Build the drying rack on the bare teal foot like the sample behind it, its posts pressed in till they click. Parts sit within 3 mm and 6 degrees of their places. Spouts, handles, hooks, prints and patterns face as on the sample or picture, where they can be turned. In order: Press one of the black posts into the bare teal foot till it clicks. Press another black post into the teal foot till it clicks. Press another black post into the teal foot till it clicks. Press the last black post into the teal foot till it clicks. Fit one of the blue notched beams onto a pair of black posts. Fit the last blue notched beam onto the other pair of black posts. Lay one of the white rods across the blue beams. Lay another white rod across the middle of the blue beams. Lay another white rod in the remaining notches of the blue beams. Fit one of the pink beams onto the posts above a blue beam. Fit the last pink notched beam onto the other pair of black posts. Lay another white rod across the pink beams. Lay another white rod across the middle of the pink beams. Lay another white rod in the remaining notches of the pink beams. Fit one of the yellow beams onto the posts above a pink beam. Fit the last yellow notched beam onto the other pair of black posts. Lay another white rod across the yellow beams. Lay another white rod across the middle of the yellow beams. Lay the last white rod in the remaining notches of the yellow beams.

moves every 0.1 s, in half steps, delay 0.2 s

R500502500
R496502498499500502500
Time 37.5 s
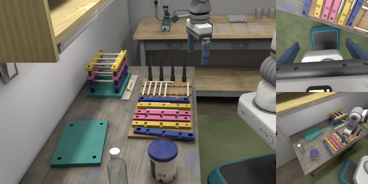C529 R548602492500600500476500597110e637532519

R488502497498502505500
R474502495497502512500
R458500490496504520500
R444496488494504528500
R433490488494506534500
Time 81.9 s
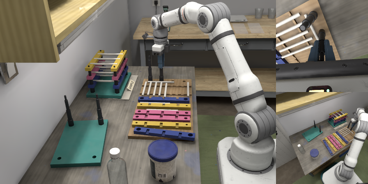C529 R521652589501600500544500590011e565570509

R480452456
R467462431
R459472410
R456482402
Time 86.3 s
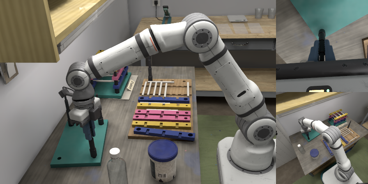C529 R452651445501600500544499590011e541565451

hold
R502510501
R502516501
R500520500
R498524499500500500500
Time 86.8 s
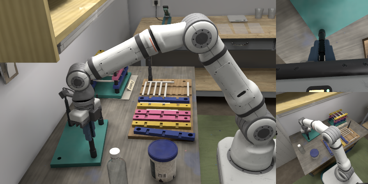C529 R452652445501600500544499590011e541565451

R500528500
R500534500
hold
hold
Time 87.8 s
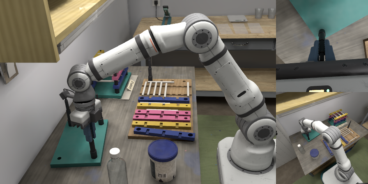C529 R452653445501600500544500590011e541565451

hold
R500500500
R500502500500500500515
hold
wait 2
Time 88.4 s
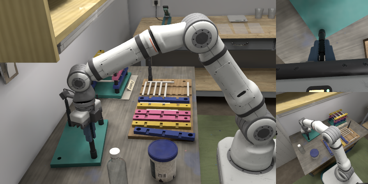C529 R452653445501600500544500590013e541565451

hold
hold
R497502501
R491498505
R480492511500500500517
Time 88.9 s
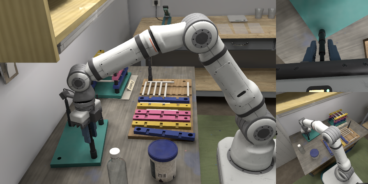C529 R452652445501600500544500590026e541565451

R467484520
R462478531
R476480555
R498484578500498500500
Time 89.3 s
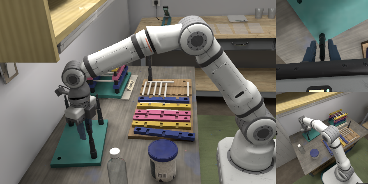C529 R446649449501600500544500590036e537568453

R523488597
R537492604
R547498606
R552500606500498500500
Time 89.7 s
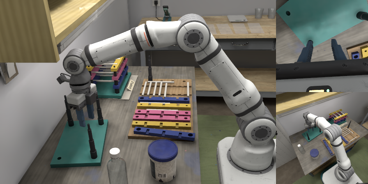C529 R449646467501600500543500590043e540566460

R552502604
R555502603502498501500
R556502601503498499500
R558502602
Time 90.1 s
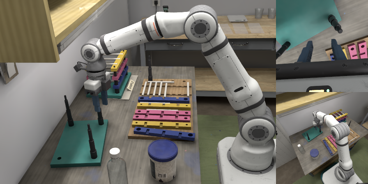C529 R460646489500600499542500591043e548562467

R558504602500498500500
R558506602500498500500
R559506600
R559506600503498499500
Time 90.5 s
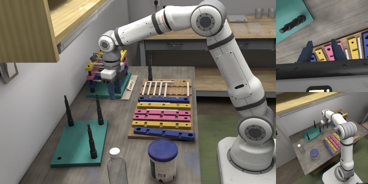C529 R472646510500600499541501591043e554560474

R559504600
R559506600500498500500
R559508600
R560506601
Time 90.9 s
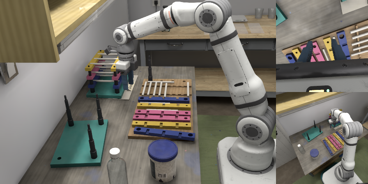C529 R485647531500600499540500592043e558560481

R559506600503498499500
R558506602
R558508602
R558508602500498500500
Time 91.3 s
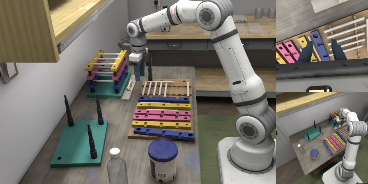C529 R497648552500600500539500592043e561562490

R556510601
R552508600
R547508593
R539508581
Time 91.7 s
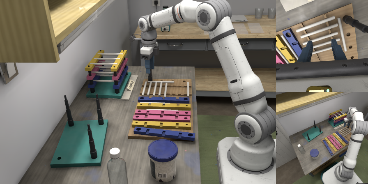C529 R509649573500600499538501593043e562566501

R524508559
R512504536
R505502518
R502502505502498501500
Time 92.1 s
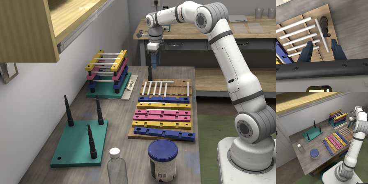C529 R515650586500600499538501593043e562571509

hold
hold
R490506502
R482510505
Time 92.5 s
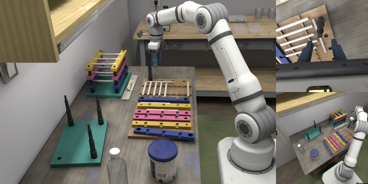C529 R515650587500600500537500593043e563571509

R469516510
R460518515
R463518514
R476514509
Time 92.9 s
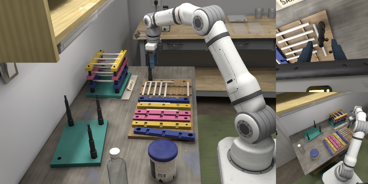C529 R509652589500600500537500593043e559575512

R489506504500500500500
hold
hold
R501502498500500500460
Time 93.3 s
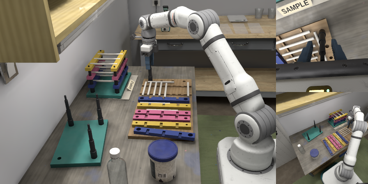C529 R506654591500600500537500593043e556577514

R500502500500500500460
R500502500500500500460
hold
hold
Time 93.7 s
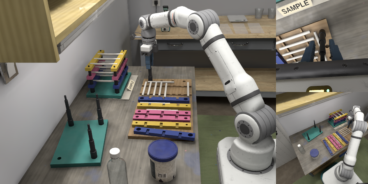C529 R506654590500600500537500593024e556577514

hold
hold
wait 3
R500492500
R501478498
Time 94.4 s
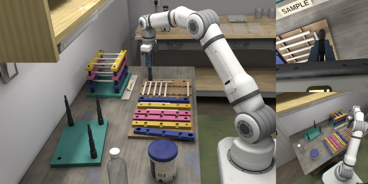C529 R506654590500600500537500593011e556577514

R501462492
R501454478
R498454449
R494462421
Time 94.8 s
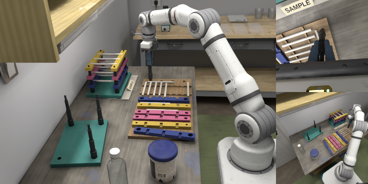C529 R506647589500600500537500593011e557575512

R485472400500498500500
R475482393498496499500
R468488390498496499500
R463492390500496500500
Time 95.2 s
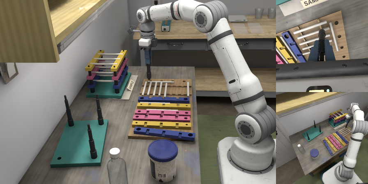C529 R503640570500600500536500593011e561565498

R461494391500496500500
R458496392498496499500
R455500395497496501500
R452500396499496502500
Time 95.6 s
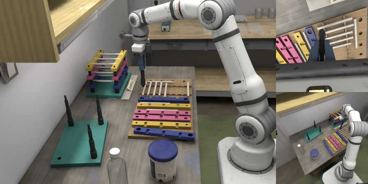C529 R495638547501600500533500594011e562560485

R451502398500496500500
R449502399500496500500
R446504400498496499500
R444504399497496501500
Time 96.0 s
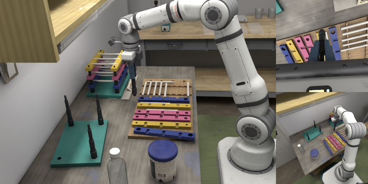C529 R484638525501600501531499595011e561557477

R441506400499496502500
R441506402499496502500
R438506403500496500500
R437508404498496499500
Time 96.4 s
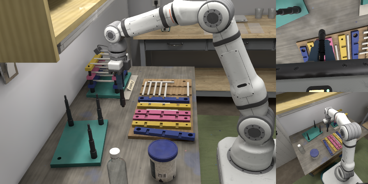C529 R472639505500600500528500596011e557558471

R435508406500496500500
R434508407499496502500
R429508408499496502500
R428510411497496501500
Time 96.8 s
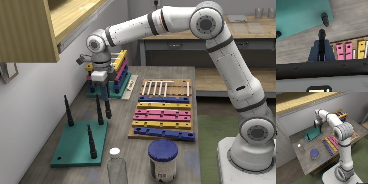C529 R458640485501600501525499597011e548562465

R425512412498494499500
R423512416
R420512419499496502500
R417512426
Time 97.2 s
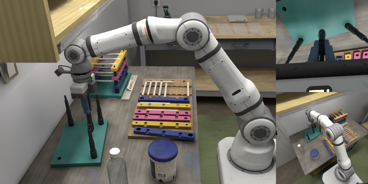C529 R443642467501600500522500598011e535570460

R420512438
R427512452
R448508470500498500500
R466506483
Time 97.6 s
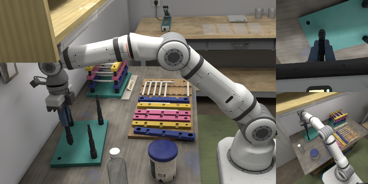C529 R426644453501600500521500598011e520583454

R485504494
R494502499
hold
hold
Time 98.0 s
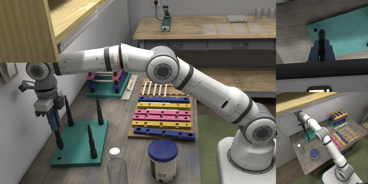C529 R422644451501600500520500598011e515590453

hold
hold
R502502501
hold
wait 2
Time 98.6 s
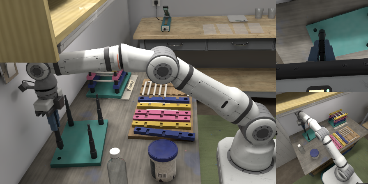C529 R422644451501600500520500598011e515589453

R500504491
R498508479
R494514469
R493520466
R495524476
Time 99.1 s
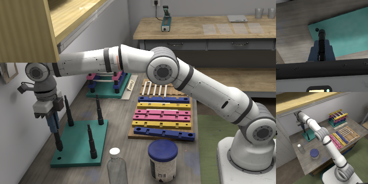C529 R421646448501600500520500598011e514590452

R500526491499500502500
R502524501
R502518501
R500510500
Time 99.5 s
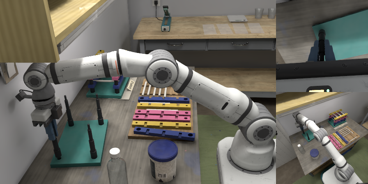C529 R421651445500600500520500598011e514591450

hold
hold
hold
R500508500
R500516500
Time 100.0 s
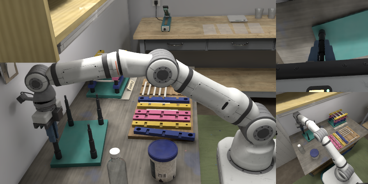C529 R421652445500600500520500598011e514591450

R500522500
R500524500
R500528500
R500534500
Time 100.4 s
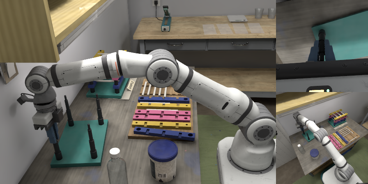C529 R421653445500600500520500598011e514591450

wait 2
R500524500
R500514500
R500506500
R500500500
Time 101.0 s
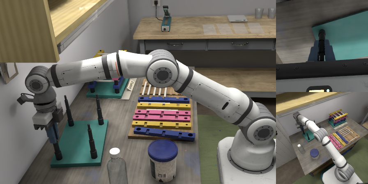C529 R421653445500600500520500598011e514591450

R500498500
hold
hold
R500500500
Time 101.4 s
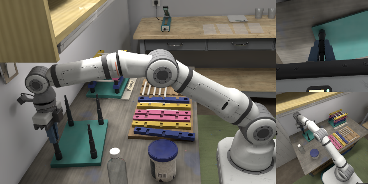C529 R421653445500600500520500598011e514591450

R500502500500500500515
hold
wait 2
R503502499
R507494499
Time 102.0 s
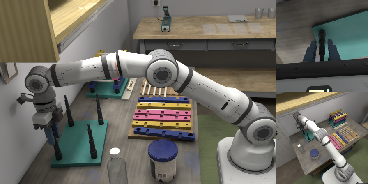C529 R421653445500600500520500598026e514591450

R517484497
R527470494
R535464496500500500516
R534470506
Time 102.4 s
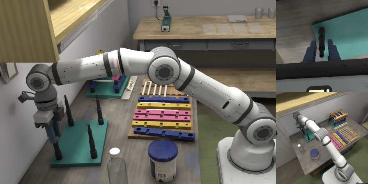C529 R424649444500600500520500598026e517587450

R532482523
R539496546500502496500
R552504565499502493500
R570510575498502490500
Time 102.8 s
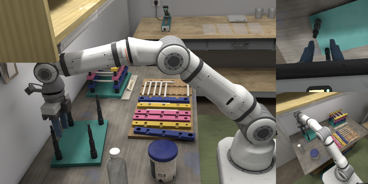C529 R431644449501600500520500598042e524579452

R584516577497502488500
R593520572498502486500
R598520565498502486500
R603522559498502486500
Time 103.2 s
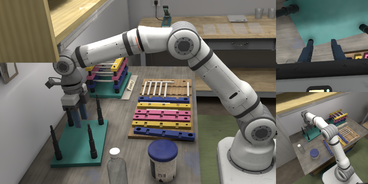C529 R447647464509600497522500598042e534570459

R606522553498502486500
R610524544498502484500
R611526536498502486500
R614528529498500486500
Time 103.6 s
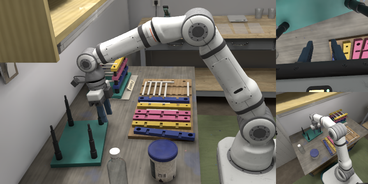C529 R469651475519598495523500597042e546562463

R615528522498500486500
R614528509498502486500
R613528497498502486500
R602528486499502488500
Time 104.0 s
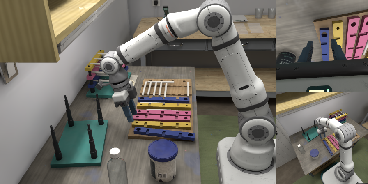C529 R493657479528596493524500597042e558557464

R584526478499500493500
R558518478500500496500
R534512482
R515506491
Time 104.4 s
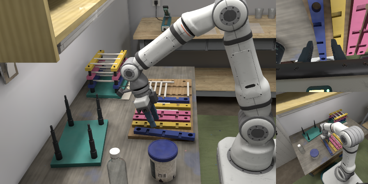C529 R511661475533594492525500597042e567553462

hold
hold
hold
hold
hold
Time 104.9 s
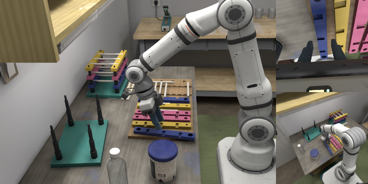C529 R513662474533594492525500597042e568553462

R498504499
hold
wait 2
R504512500
R509524500
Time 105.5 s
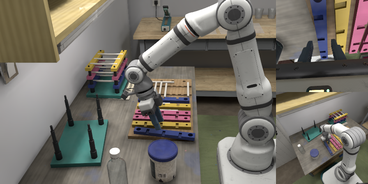C529 R513662474533594492525500597042e568553462

R512536497
R515544496
R512540497
R510528498
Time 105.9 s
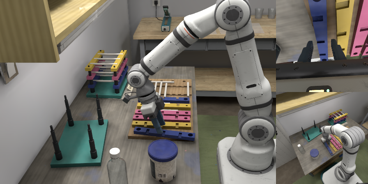C529 R515668474533594492525500597042e566554462

R504514500
hold
hold
R500502500500500500460
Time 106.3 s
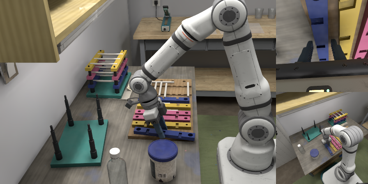C529 R516672473533594492525500597042e565554463

R500502500500500500460
R500502500500500500460
hold
R500502500500500500468
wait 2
